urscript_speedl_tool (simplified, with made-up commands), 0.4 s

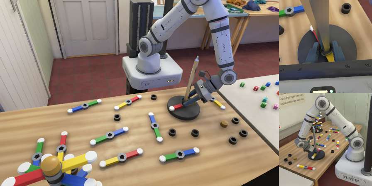R 263 583 670, -71 70 -2, -3 0 100, 31. Base. Camera 1522, 3 63 78, 100 -5 0

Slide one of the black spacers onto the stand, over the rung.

speedl(in_tool([-0.006, 0.000, 0.006, 0.00, 0.01, 0.00]), a=5)
rq_move(148)
set_base([0.000, 0.000, 0.000])
